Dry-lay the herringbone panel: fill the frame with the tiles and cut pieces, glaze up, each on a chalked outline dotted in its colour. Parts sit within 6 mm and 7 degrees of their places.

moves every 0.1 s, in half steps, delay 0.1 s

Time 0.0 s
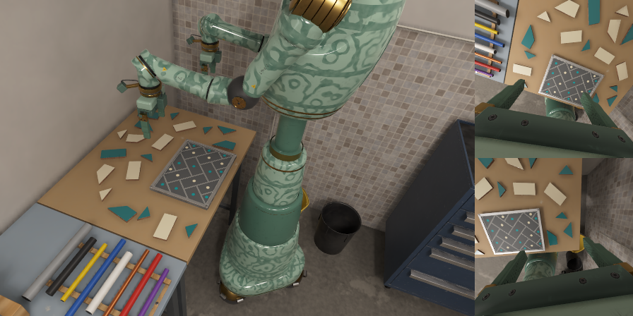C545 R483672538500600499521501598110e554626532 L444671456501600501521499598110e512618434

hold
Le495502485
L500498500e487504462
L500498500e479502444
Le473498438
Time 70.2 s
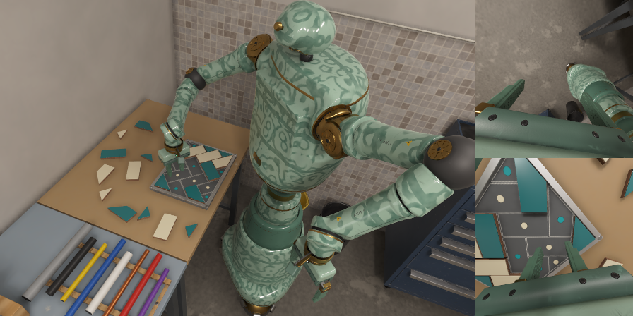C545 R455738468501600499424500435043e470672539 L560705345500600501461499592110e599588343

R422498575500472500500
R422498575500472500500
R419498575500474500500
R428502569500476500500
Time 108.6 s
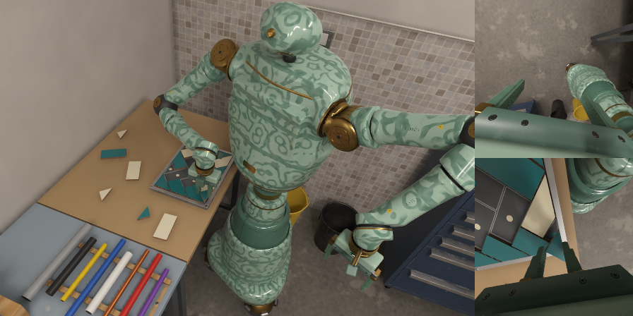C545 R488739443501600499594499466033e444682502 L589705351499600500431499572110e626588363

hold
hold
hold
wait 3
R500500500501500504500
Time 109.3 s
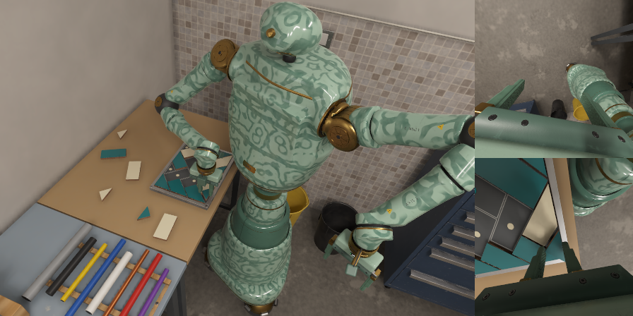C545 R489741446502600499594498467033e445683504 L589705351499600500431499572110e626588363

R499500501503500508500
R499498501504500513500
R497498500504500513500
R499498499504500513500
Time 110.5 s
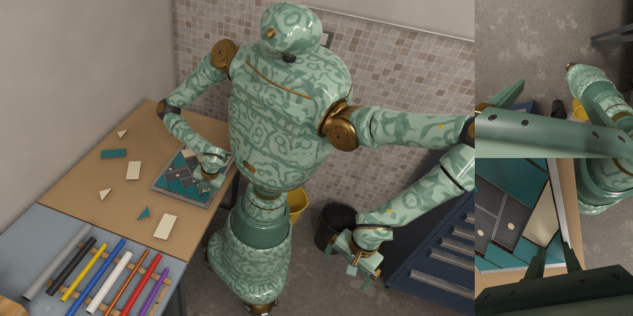C545 R489745446490599504594510467033e447685499 L589705351499600500431499572110e626588363

hold
hold
hold
hold
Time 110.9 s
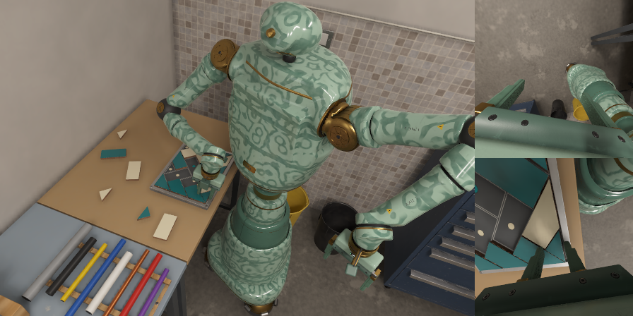C545 R489745446490599503594511467039e447685499 L589704351499600500431499572110e626588363

R501498499
R500484500
R499470499500500500520
R487466485499500499500
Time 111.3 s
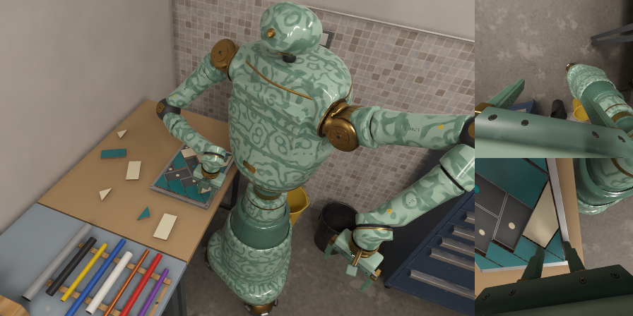C545 R489743446490599503594511467039e447685499 L589705351499600500431499572110e626588363

R474472469500498497500
R457482453500496494500
R445492439498494493500e490486485
R435498429498494493500e493488482
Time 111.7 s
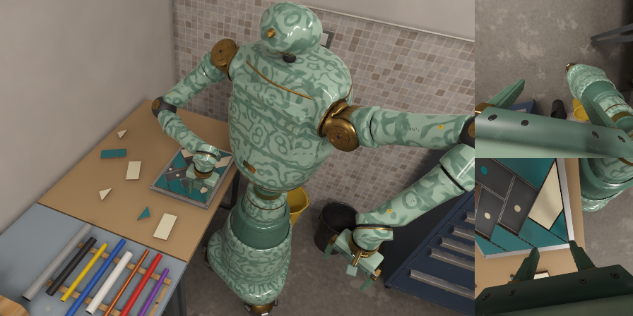C545 R482738438492600503595508469059e444681496 L589705351499600500431499572110e626588363

R429498423497494494500e495488473
R429498421496494493500
R431500422496492493500
R435502429497494494500
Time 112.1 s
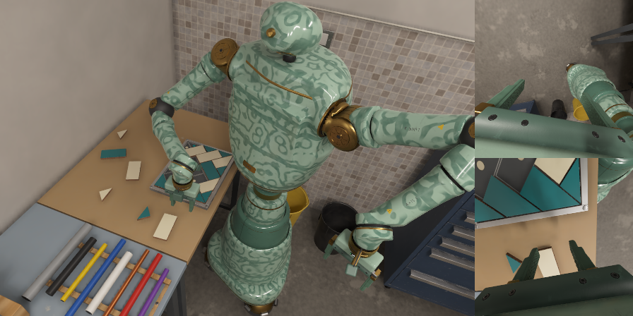C545 R468738422497600501596503473059e442679491 L589705351499600500431499572110e626588363

R445506439497494494500
R458516454
R473522471497498497500
R487516485499498499500
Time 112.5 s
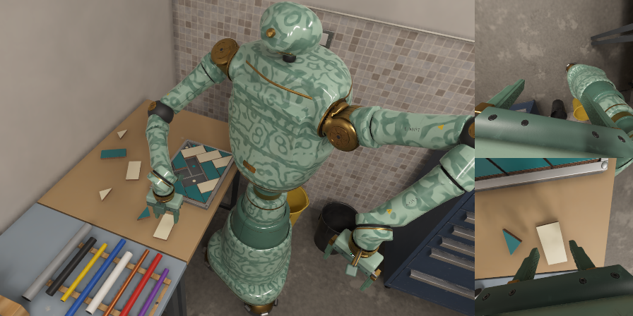C545 R457741411501600500597499477059e443677483 L589705351499600500431499572110e626588363

hold
hold
hold
hold
hold
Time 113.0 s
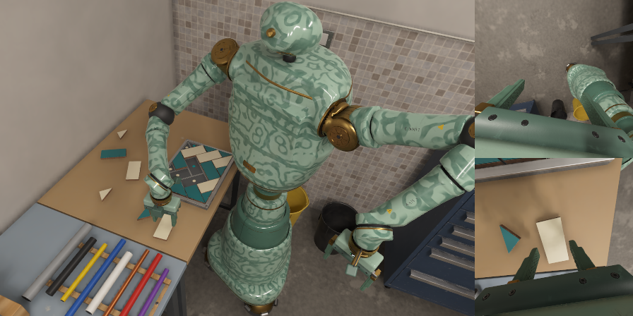C545 R456742410502600499597498477059e444678481 L589705351499600500431499572110e626588363

hold
R500514500
R500528500
R501532501500500503500
R501524501
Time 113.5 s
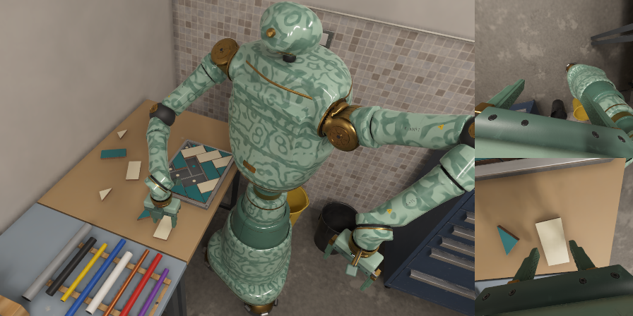C545 R456745410502600500597498477059e445679481 L589705351499600500431499572110e626588363

R500516500
R500508500500500500480
R500504500
hold
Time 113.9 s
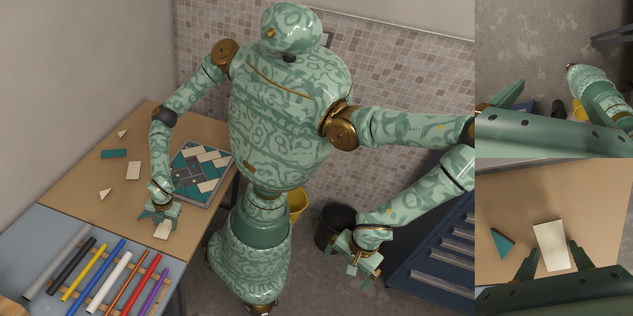C545 R456749410501600500597499477058e447680481 L589705351499600500431499572110e626588363

hold
R501498501
R501486501
R501470504
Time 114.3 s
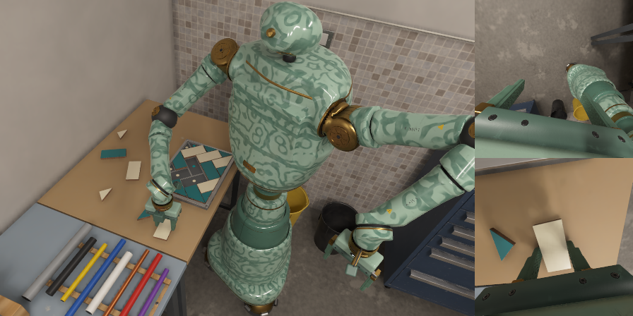C545 R456749410501600500597499477050e447680481 L589705351499600500431499572110e626588363

R507456521500510500500
R518454545500522500500
R525464575500534500500
R533478596501544499500
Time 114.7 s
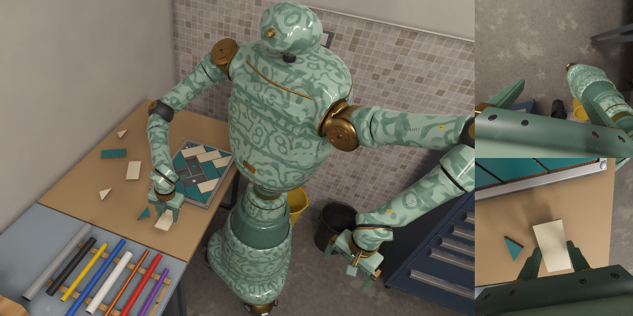C545 R459740416500600499595500467050e443678485 L589705351499600500431499572110e626588363

R539492612501552499500
R543498622501554499500e495502603
R545502627501556499500
R545502624501558499500
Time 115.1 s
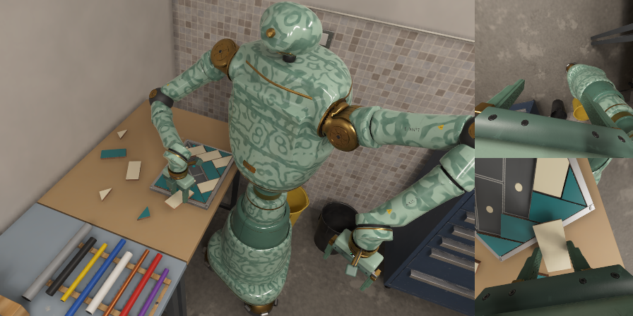C545 R467738439501600499577499436050e440677504 L589705351499600500431499572110e626588363

R542502612501552499500
R537502600500544500500
R527510573500534500500
R516520549501522499500
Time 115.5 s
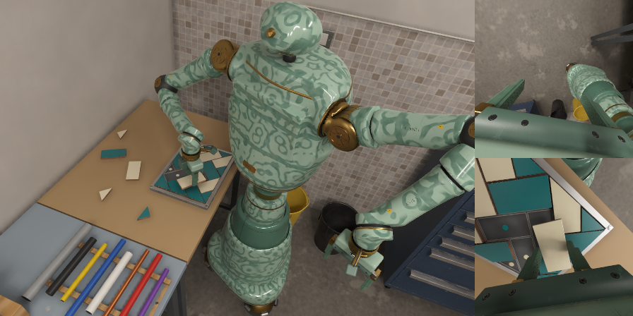C545 R475739461501600499550498413050e442675524 L589705351499600500431499572110e626588363

R507516524503510500500
hold
R501500501500500500500
hold
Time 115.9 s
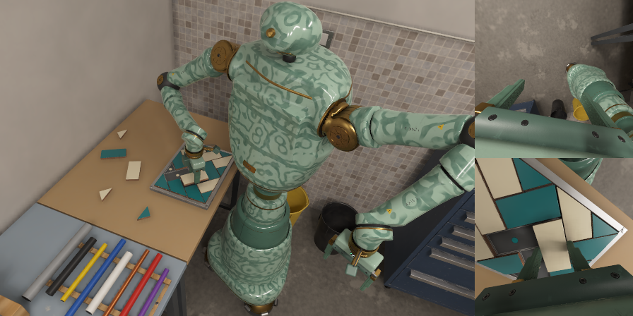C545 R476741465501600500543499410050e443674529 L589705351499600500431499572110e626588363

hold
hold
hold
R500498500496500499500
R500498500493502496500
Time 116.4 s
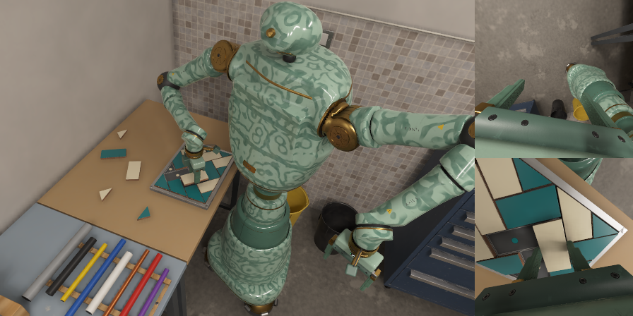C545 R476742465501600499543499410050e443674529 L589705351499600500431499572110e626588363

R499500501491502494500
R499500501489502495500
R500498500489502495500
R500498500493500496500
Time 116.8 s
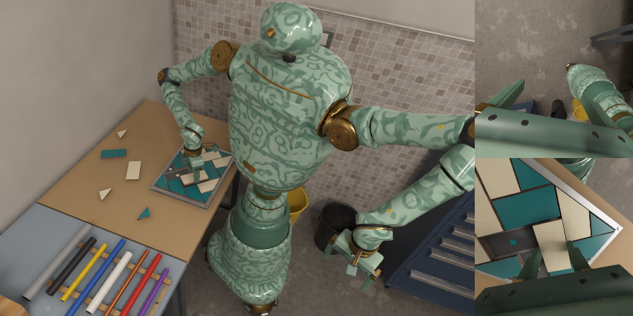C545 R476742465504600492542491410050e443672533 L589705351499600500431499572110e626588363

R500500500
R500504500
R501512501
R501518501
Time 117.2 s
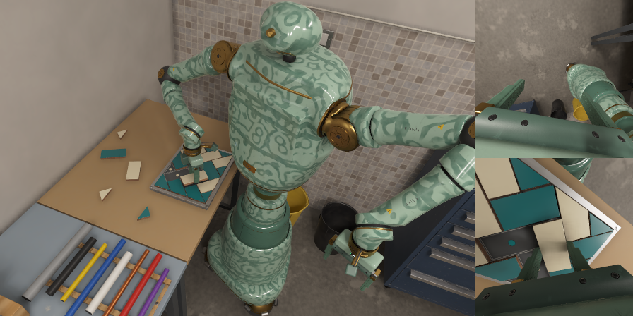C545 R476742465506599490542488410050e444671535 L589705351499600500431499572110e626588363

R499516501
R500508500500500500510
R500502500500500500506
hold
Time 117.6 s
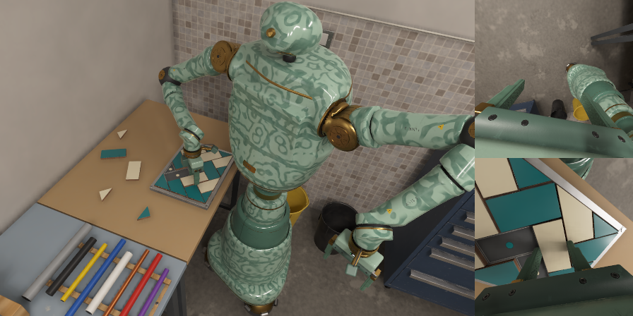C545 R476745465506599490542489410060e444672535 L589705351499600500431499572110e626588363

hold
R500498500
R501484501
R499470501500502500504
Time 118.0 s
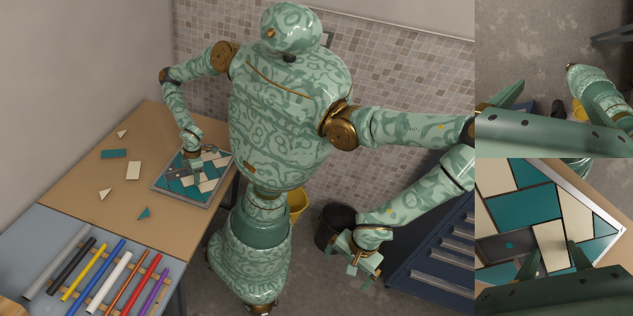C545 R476745465506599490542489410056e444672535 L589705351499600500431499572110e626588363

R482466507
R463470515500502500500
R442482522501504501500
R426492531501506501500
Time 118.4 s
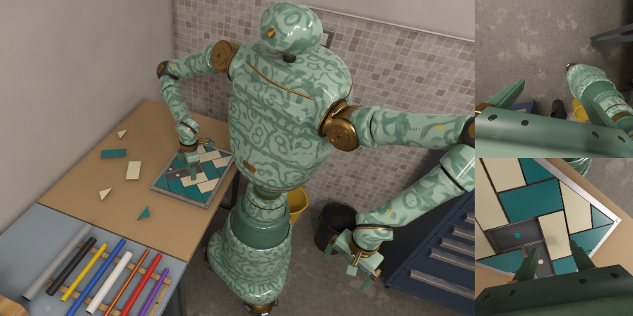C545 R471738467506599490541489409060e442667537 L589705351499600500431499572110e626588363

R412498537504508501500
R406498540504508501500
R403498540503508500500
R403498540501506501500
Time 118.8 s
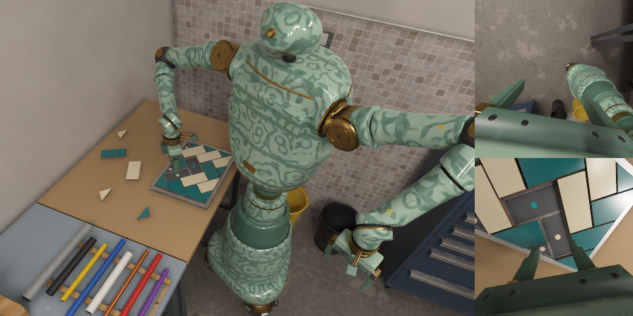C545 R453738475504600493536491407060e440655544 L589705351499600500431499572110e626588363

R403498540503506503500
R403498540503508503500
R405498538504508501500
R405498538504508501500
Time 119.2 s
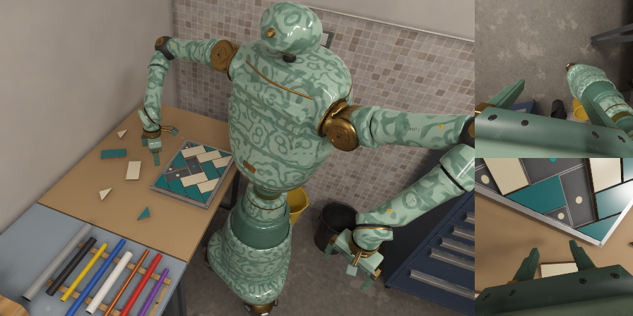C545 R433738483503600494531494405060e440647548 L589705351499600500431499572110e626588363

R403496540504508501500
R405498541503508503500
R405498541503508503500
R406498540504506501500
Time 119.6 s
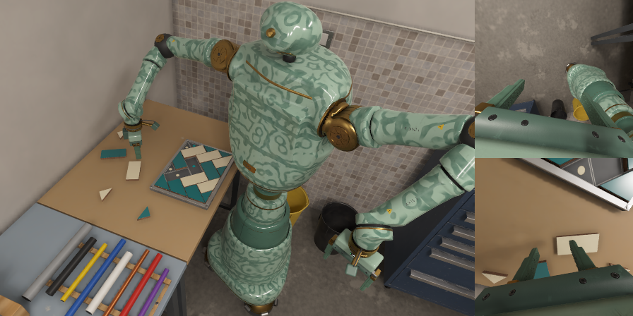C545 R413738492502600497526496403060e440644549 L589705351499600500431499572110e626588363

R416502535503506500500
R427508530501506501500
R445516522503504503500
R463520515
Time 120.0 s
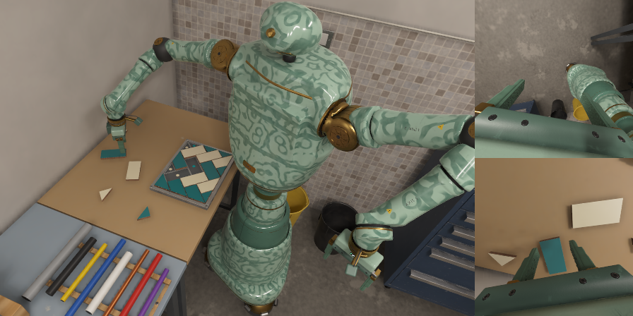C545 R396739499502600498522498402060e438647546 L589705351499600500431499572110e626588363

R482516507501502501500
hold
hold
hold
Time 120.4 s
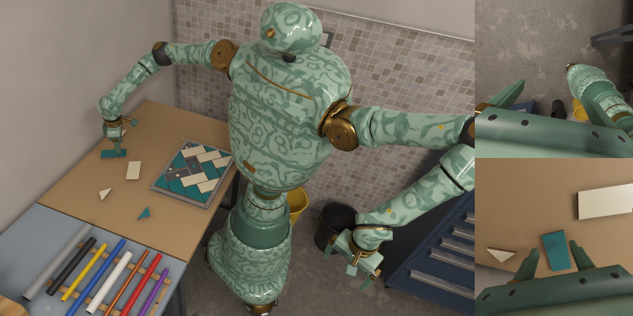C545 R392742500502600499521499402060e438650543 L589705351499600500431499572110e626588363

hold
hold
hold
R499518499
R499534496501498501500
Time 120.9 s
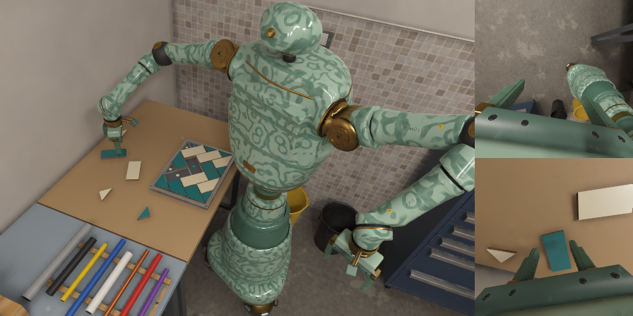C545 R392742500501600499521499402060e438650544 L589705351499600500431499572110e626588363

R499536496
R500524497
R500514500
R500510500500500500480
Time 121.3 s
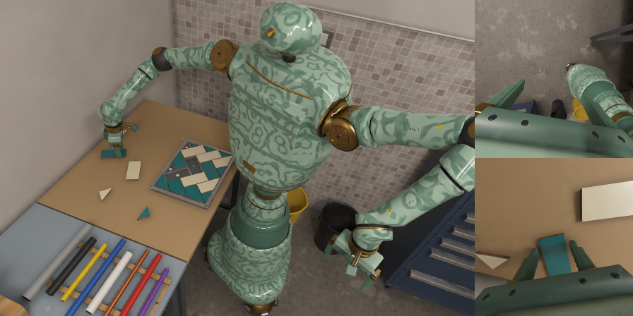C545 R392749500501600500522500402060e438654541 L589705351499600500431499572110e626588363

hold
hold
hold
R500498500
R500486500
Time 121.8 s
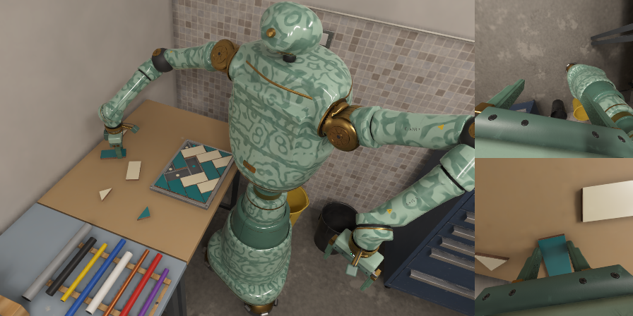C545 R392750500501600500521500402050e438655540 L590705351499600500431499572110e626588363

R504470499499502501500
R524456495499512501500
R549454489500522500500
R577464483500534500500
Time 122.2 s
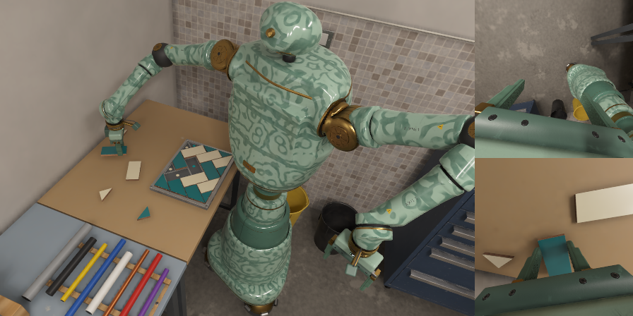C545 R395743499500600500516500401050e438651543 L589704351500600500431499572110e626588363

R597480477500544500500
R615492472499552499500
R625498471499556499500
R630500469499558499500
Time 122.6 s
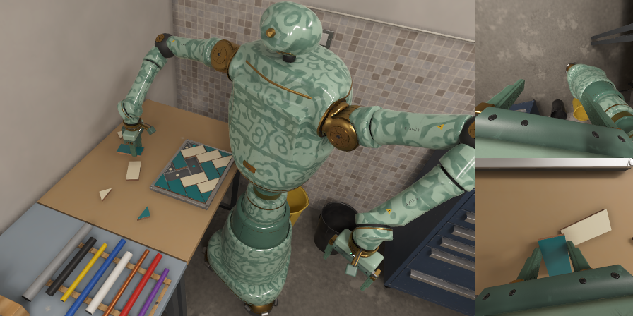C545 R416739494500600500483500401050e440644549 L589705351500600500431499572110e626588363

R630502469500558497500
R630502469500558497500
R628502471500558500500
R628502471500560500500
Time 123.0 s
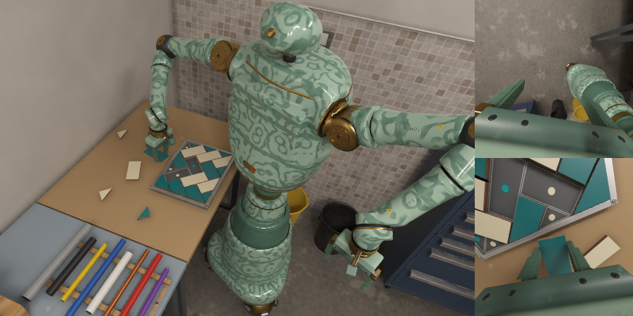C545 R443739487501600500445500416050e441646550 L589705351500600500431499572110e626588363

R627502469500558500500
R615502472499554499500
R599502476499546499500
R575512483500536500500
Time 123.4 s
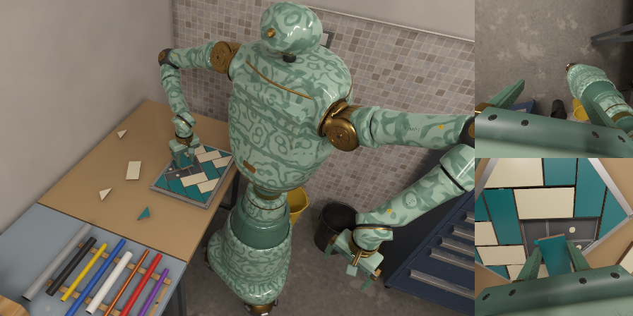C545 R467739481500600499417500444050e443658546 L589705351499600500431499572110e626588363

R549520489500524500500
R524516495
hold
hold
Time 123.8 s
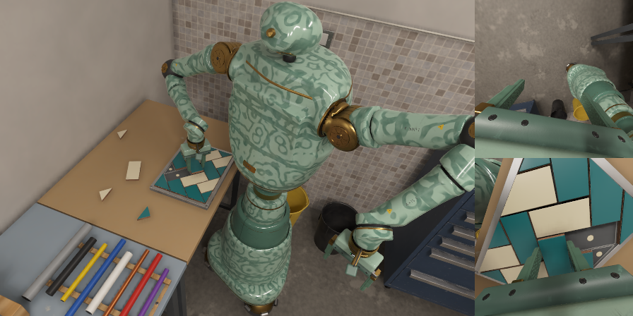C545 R476742479500600499410500456050e446668543 L589705351499600500431499572110e626588363

hold
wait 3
R501498501503502497500
R501498501504502493500
R500500503504500490500
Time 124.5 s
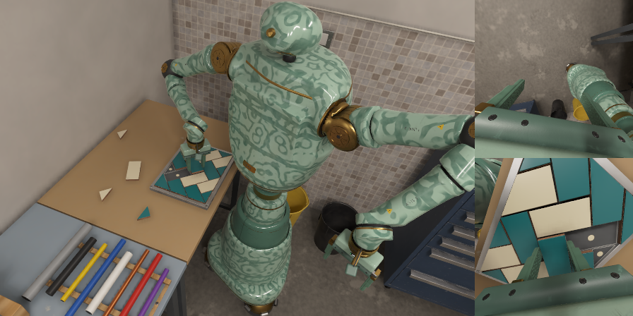C545 R476742479502600500410502457050e446668543 L589705351499600500431499572110e626588363

R500500503504500490500
R500498503503500491500
R501498501503500494500
R501498501503500497500
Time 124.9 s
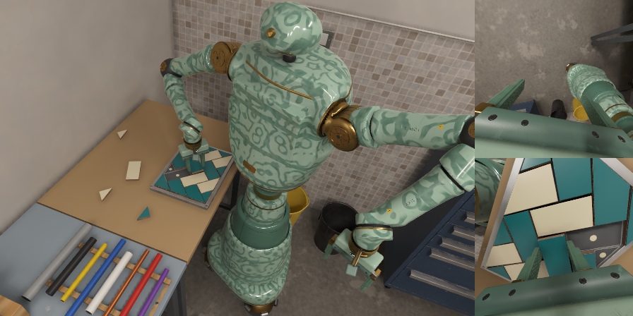C545 R476742479509600503410509457050e445666542 L589705351499600500431499572110e626588363

R500498500
R499508501
R499516501
R500514500
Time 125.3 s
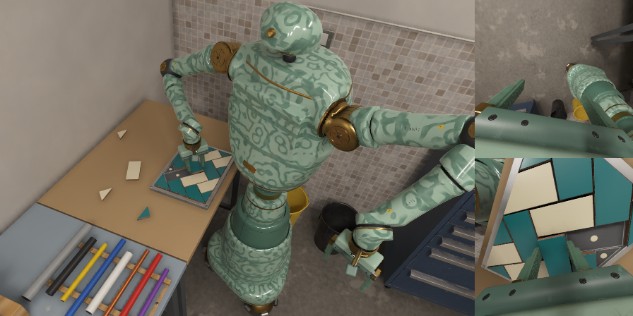C545 R476743479510599504410510457050e445667542 L589705351499600500431499572110e626588363

R500508500499500499510
R501502501499500499506
hold
R500500500
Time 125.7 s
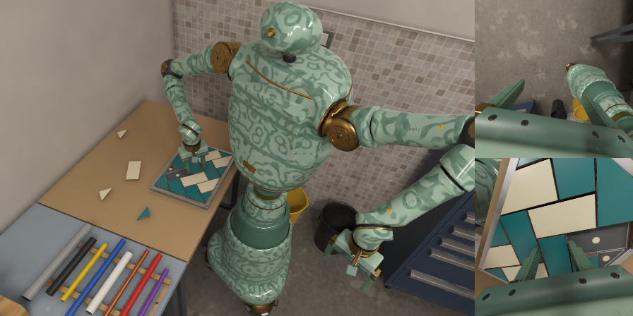C545 R477745480510599503410510457056e445667542 L589705351499600500431499572110e626588363

R500498500
R500484500
R497470500501502501504
R480466495501504501500
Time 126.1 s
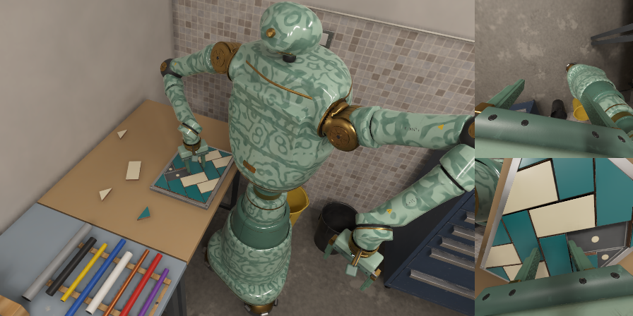C545 R476743480510599503410510457056e445667542 L589705351499600500431499572110e626588363

R459470491499506501500
R432482487499510501500
R413494486499514504500
R398498482499516504500
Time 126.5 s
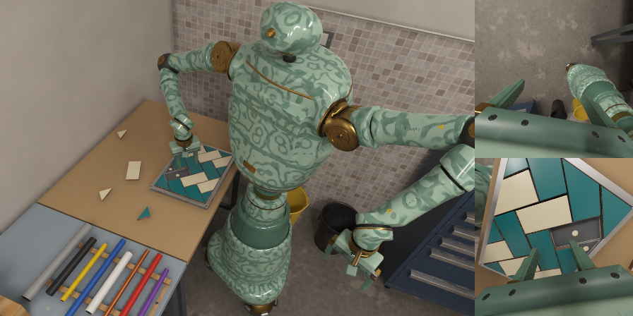C545 R466738478509600502408509462060e442662543 L589705351499600500431499572110e626588363

R391498481499516504500
R386498479499518504500
R385498481497518506500
R388498481497516506500
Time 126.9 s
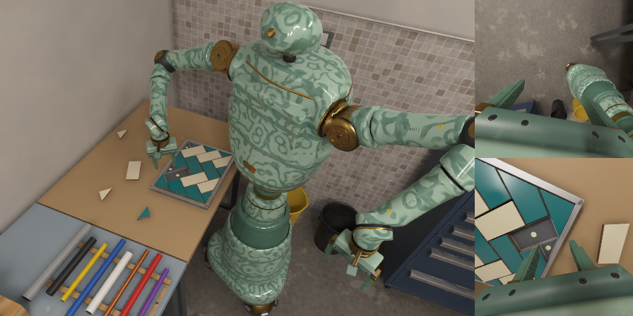C545 R443738474506600501404506474060e440658542 L589705351499600500431499572110e626588363

R391498481499516504500
R399502483499516504500
R413506486499514504500
R438516490499510504500
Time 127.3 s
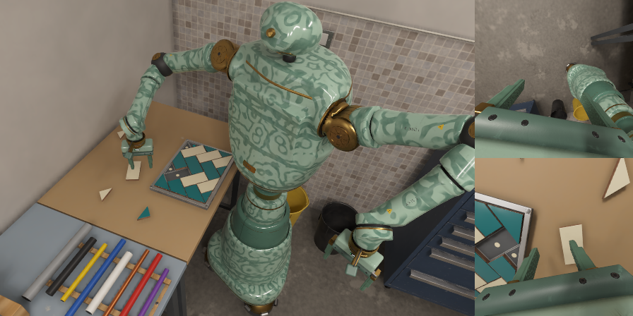C545 R421739470503600499401503485060e438659537 L589705351499600500431499572110e626588363

R459522494501506504500
R480516498
R493506499
R499500501499500501500
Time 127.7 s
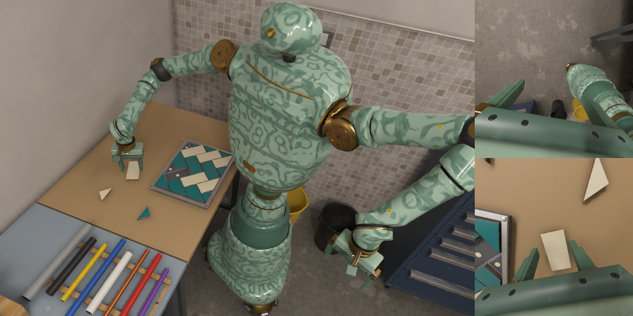C545 R413742469502600500401502489060e437662533 L589705351499600500431499572110e626588363

hold
hold
hold
hold
R501516499
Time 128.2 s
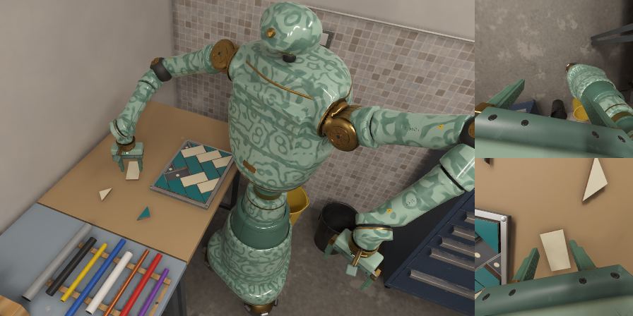C545 R413742469502600499401501489060e437662533 L589705351499600500431499572110e626588363

R500530497
R500534497
R500526500
R501516501
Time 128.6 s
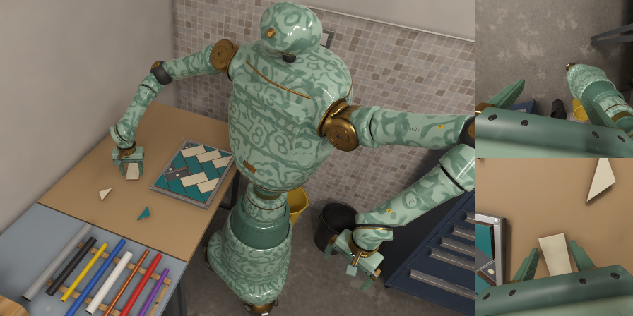C545 R413748469502600499401502489060e438664531 L589705351499600500431499572110e626588363

R500508500500500503480
hold
hold
hold
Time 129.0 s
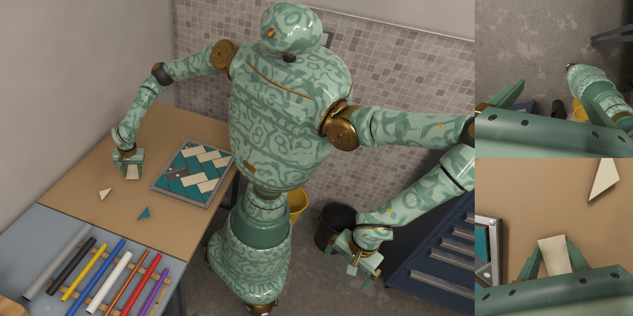C545 R413749469501600499401501489050e438665531 L589705351499600500431499572110e626588363

R500498500
R501486501
R504470501500502500500
R517458500500514500500
R531454499500528500500
